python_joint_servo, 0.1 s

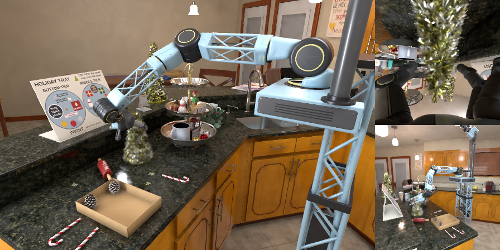R joints -2 85 49 71 77 -99 -123, 830 160 201, 24 -79 -56, 96 29 1, 97, tips 0 -61 176, 30 125 157, 0 59 178, -30 125 157. Torso joints 877. Base. Camera -94 1044 681, 52 -78 -35, -83 -56 1
arm.servo_j([-0.041, 1.479, 0.853, 1.234, 1.343, -1.731, -2.155])
arm.gripper.move(0.097)
arm.move_thumb(0.000, -0.061, 0.176)
arm.move_index(0.030, 0.125, 0.157)
arm.move_middle(0.000, 0.059, 0.178)
arm.move_ring(-0.030, 0.125, 0.157)
torso.move(0.877)
base.move(0.000, 0.000, 0.000)

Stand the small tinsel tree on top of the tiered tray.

arm.servo_j([-0.029, 1.502, 0.843, 1.207, 1.341, -1.712, -2.150])
arm.gripper.move(0.098)
arm.move_thumb(0.000, -0.062, 0.176)
arm.move_index(0.030, 0.124, 0.158)
arm.move_middle(0.000, 0.060, 0.178)
